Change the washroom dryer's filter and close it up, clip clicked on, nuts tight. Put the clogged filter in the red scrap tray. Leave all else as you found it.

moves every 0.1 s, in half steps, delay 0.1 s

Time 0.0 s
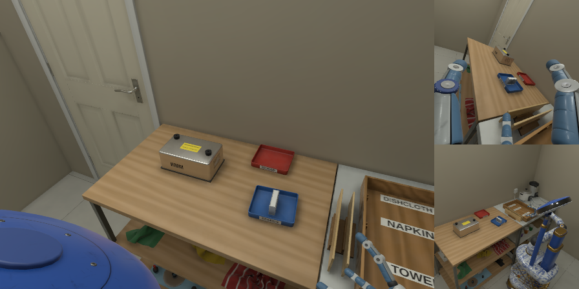C536 R567653333444507582582501557142t500418647i571541647m429541647e540655229

hold
R500496500t500506500i495497500m505497500
R500494500t500512500i490494500m510494500
R500494500t500511500i490494500m510494500
Rt500509499i491495499m509495499
Rt500506500i491495500m509495500
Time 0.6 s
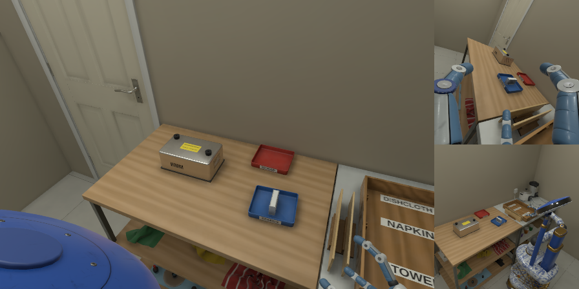C536 R567653333444507582582502557124t500430647i561535647m439535647e540655229

Rt500505500i490495500m510495500
Rt500506500i490494500m510494500
Rt500507500i490494500m510494500
Rt500508500i490494500m510494500
Rt500508500i490494500m510494500
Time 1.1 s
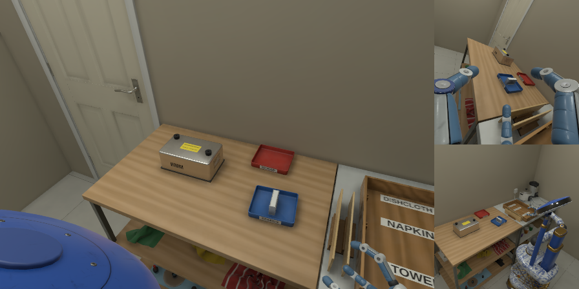C536 R567653333444507582582501557096t500440647i546527647m454527647e540655229

R500498500t500508500i490494500m510494500
R500494500t500508500i490494500m510494500
R500486500t500509500i489494500m511494500e500488500
R498478501t500510500i489494500m511494500e500478500
R498472501t500512500i495497500m505497500e500468500
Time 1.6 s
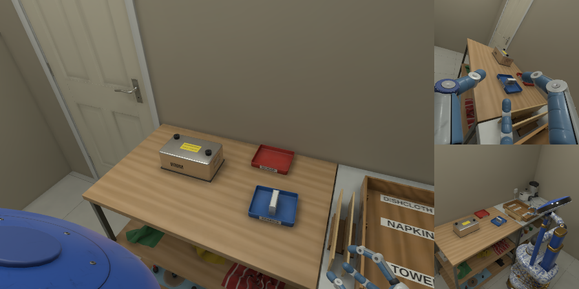C536 R567650333444507582582502557064t500453647i531518647m469518647e540654229

R500464500t500512500i495497500m505497500e500464500
R500456500t500512500e500458500
R500450500t500505499i492495498m509495498e501454502
R500448500t500517494i477486489m523486489e499452503
R500454500t500503500i501500500m499500500e501456502
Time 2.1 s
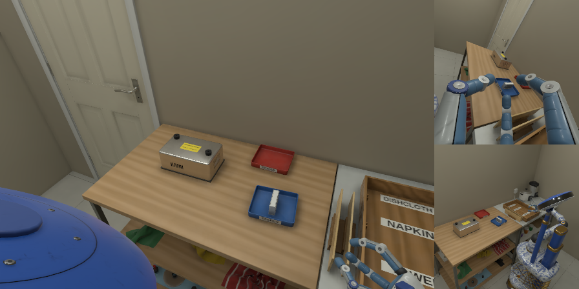C536 R567639333443507582582501557039t500468646i522513646m478513646e540644230

R500458500m493504502e500460500
R500460500e500460500
R500458500i506504502e500458500
R500460500e502458499
R500454500e500456500
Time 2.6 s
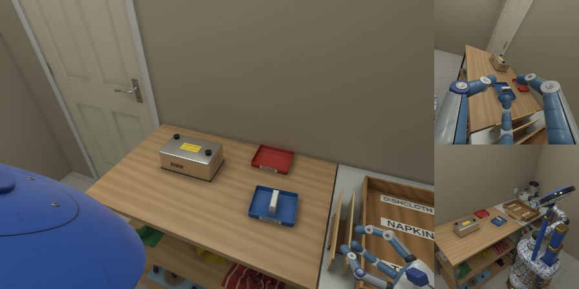C536 R567628333444507582582501557041t500471647i525514647m476514646e540633230

R500454500e500456500
R500458500e500458500
R500458500e500458500
R501458502e500458500
R500458500e500458500
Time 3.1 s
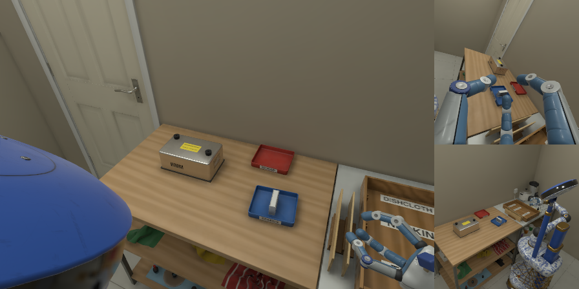C536 R567617333444507582582501557042t500471647i525514647m475514646e540622230

R500460500e500458500
R500458500e500458500
R500458500e500458500
R500460500e500460500
R500462500e500462500
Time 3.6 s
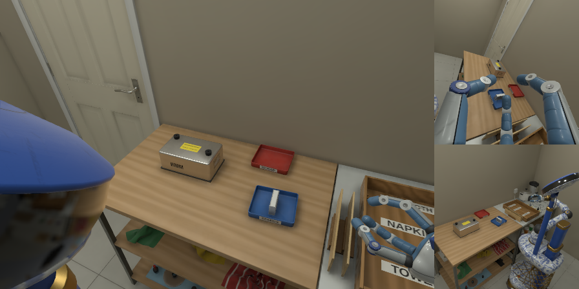C536 R567606333444507582582502557042t500471647i525514647m475514646e540610230

R498462501e502462499
R498456501e500458500
R500458500e500458500
R500456500e500458500
R500460500e500458500
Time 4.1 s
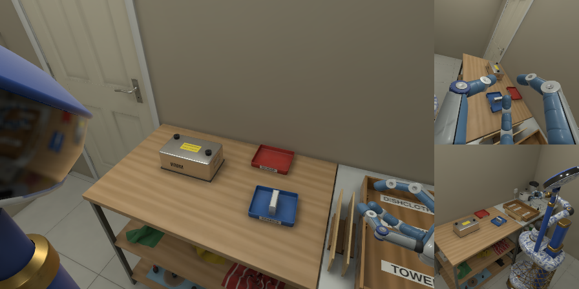C536 R567595333444507582582502557042t500471647i525514647m475514646e540600230

R500458500e500458500
R500458500e500458500
R500458500e500458500
R500458500e500458500
R501460502e502458499
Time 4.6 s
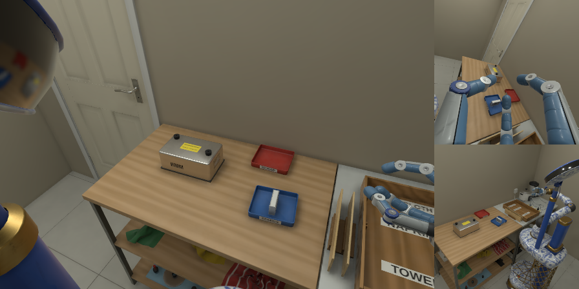C536 R567584333444507582582502557042t500471647i525514647m475514646e540589230

R501464502e502460499
R500474500e501468497
R500484500e501480497
R500490500
hold
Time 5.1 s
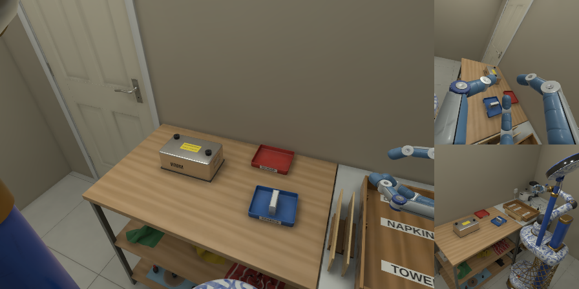C536 R567577333444507582582501557042t500471647i525514647m475514646e540580229

hold
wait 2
B501504500
B503511501
B505521502
B507531503
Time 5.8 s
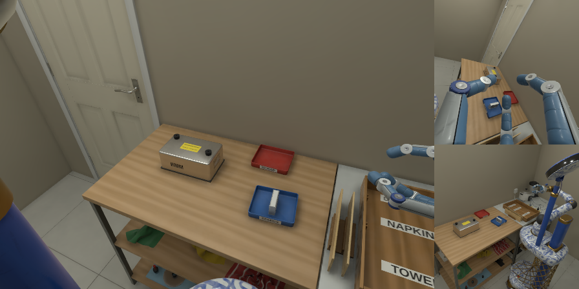C536 R566577334443507582582502557042t500471647i525514647m475514646e539580231

B509539504
B510547505
B512554505
B513559506
B514562506
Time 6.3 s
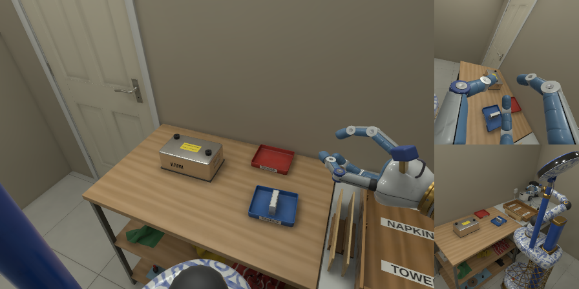C536 R548577350442507581582501558042t500471647i525514647m475514646e523580246

B514565506
B515565506
B514565506
B514562506
B513556506
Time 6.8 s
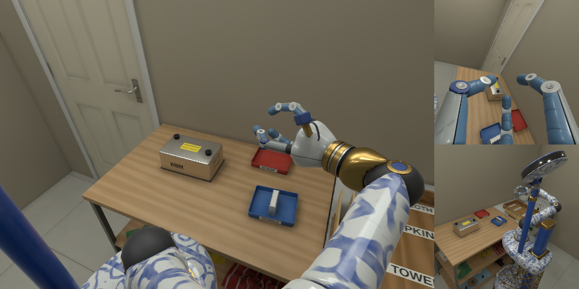C536 R521577374440507580580502560042t500471647i525514647m475514646e498580270

B512551505
B510544504
B508536503
B506527503
B504517502
